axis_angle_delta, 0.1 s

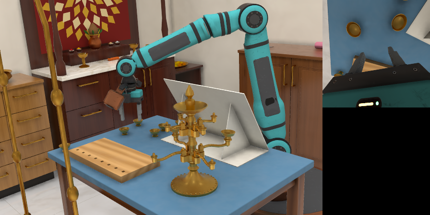R 671 -140 104, 1 3 -100, -86 51 1, 66. Base. Camera 1002 1486 642, -27 -92 -29, -95 30 -7

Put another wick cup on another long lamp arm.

position: 1.4 -6.3 -2.0; rotation: -0.91 0.25 0.34 1.5
base: 0.0 0.0 0.0
